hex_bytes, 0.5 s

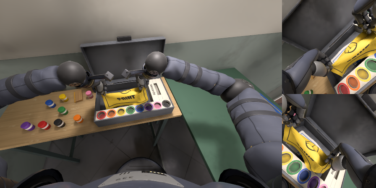R 0 412 362, 2 100 -10, -38 10 92, 0, tips 9 52 119, 21 45 123, 4 65 126, -12 51 122, -27 53 109. L -187 413 324, 2 100 -10, 1 -10 -100, 0, tips 17 -46 122, 21 -58 125, 4 -51 124, -13 -51 122, -27 -53 109. Base. Head 0 52. Camera 559, 0 79 62, 100 0 0

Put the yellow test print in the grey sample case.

7B19C592F8D881E7FBFFF80080080080080080080080080080080080080080080079F63B92A73082A803FEC800800800800800800800800800800800800800800800800800800800800
